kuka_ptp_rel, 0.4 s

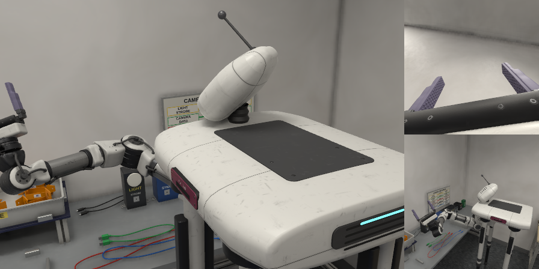R joints -30 112 -86 89 -40 -91 39, 448 559 655, 44 17 88, -26 -92 30, 110. Torso joints 599. Base. Camera -586 420 838, 87 -37 -32, -40 -92 -3

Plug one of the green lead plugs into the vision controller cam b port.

PTP_REL {A1 5.29, A2 -10.42, A3 8.28, A4 9.28, A5 2.54, A6 2.65, A7 3.16}
GRIP(58.6)
